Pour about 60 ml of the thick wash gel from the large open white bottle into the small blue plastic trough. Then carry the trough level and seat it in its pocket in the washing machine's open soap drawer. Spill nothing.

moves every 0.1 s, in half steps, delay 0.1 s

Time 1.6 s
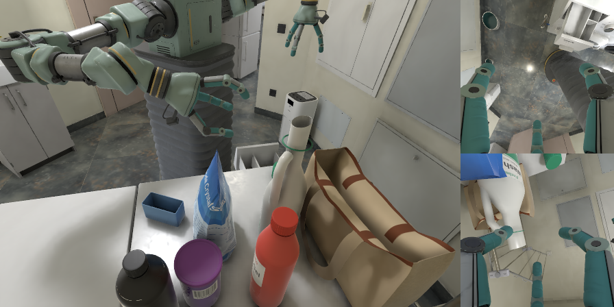C537 R501562371593536511517435574085t500447647i543525647m457525647e382541391 L571558502500600500446499416142t500582647i571459647m429459647e575504571

R548538583509522432500m498501500
R560550586507526440500
R567556580504526451500
R568554570502526466500
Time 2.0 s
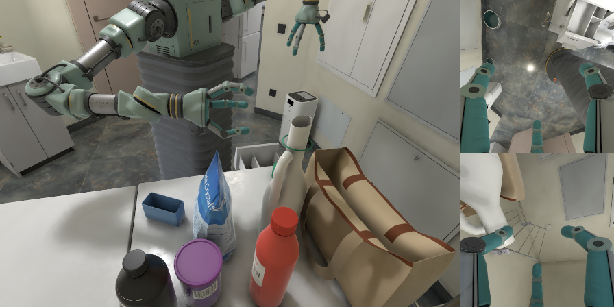C537 R509568383600500499501429570089t500447647i545526647m455526646e381565399 L573558504500600500446500416142t500582647i571459647m429459647e575504575

R566552558501528478500
R567552547500532489500
R568554539499536497500
R571558532497542507500
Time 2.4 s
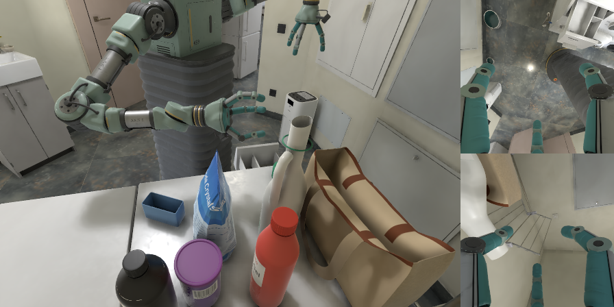C537 R522577392597487481504428570089t500447647i545526647m455526646e394581400 L573558505500600500446500416142t500582647i571459647m429459647e575504575

R573556528496546514500
R575552524494550519500
R572544519493552525500
R568536515491554529500
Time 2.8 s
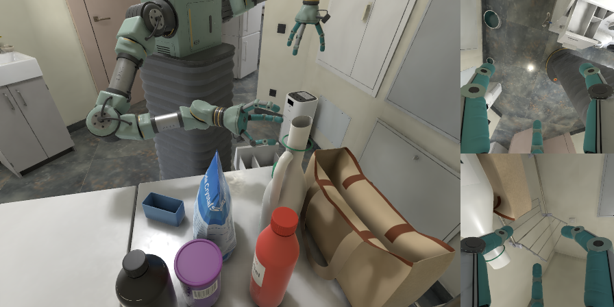C537 R534586394590493456528431567089t500447647i545526647m455526646e413594404 L573558504500600500446500416142t500582647i571459647m429459647e575504575

R564526509492558532500
R559520505491560535500
R555512500490564537500
R548506495491566540500e668542603
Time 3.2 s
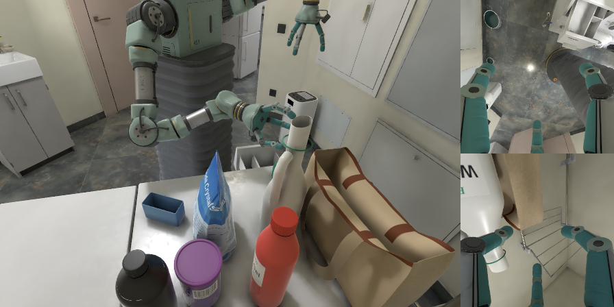C537 R543590394574504433555440558089t500447647i545526647m455526646e430604413 L573558505500600500446500416142t500582647i571459647m429459647e575504575

R540498489491566540500
R533492486490566542500
R524484480488566541500
R518478475488564541500
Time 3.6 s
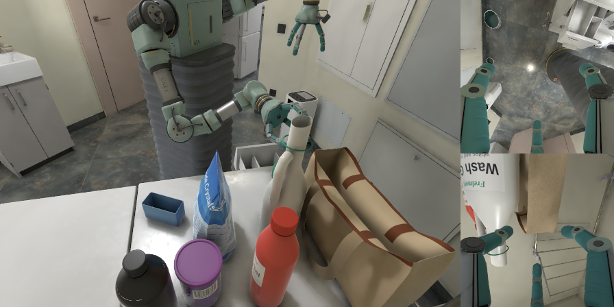C537 R549590391539513409587462532089t500447647i545526647m455526646e462609432 L574558505500600500446500416142t500582647i571459647m429459647e574504575

R508470468487564540500
R499462462486564542500
R487454455485562539500
R479448449486560537500
